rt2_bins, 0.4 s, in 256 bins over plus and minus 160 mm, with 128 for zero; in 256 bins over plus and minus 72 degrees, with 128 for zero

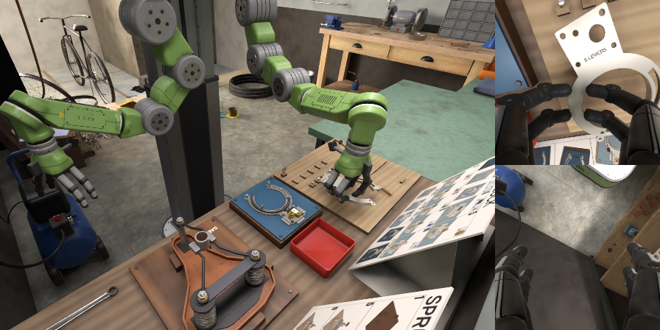R 69 -525 845, 0 0 -100, 87 50 0, 126, tips 18 -74 147, 18 74 147, -18 74 147, -18 -74 147. L 610 39 848, 1 0 -100, 26 96 0, 15, tips 18 17 131, 18 -15 130, -18 -15 130, -18 16 131. Base. Camera 838 -564 1365, -59 57 -58, 69 72 1

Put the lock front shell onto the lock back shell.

0 128 128 128 128 128 128 0 128 128 128 128 128 128 128 128 128 128 128 128 113 114 132 127 128 68 253 128 128 128 128 128 128 128 128 128 128 128 128 128 128 128
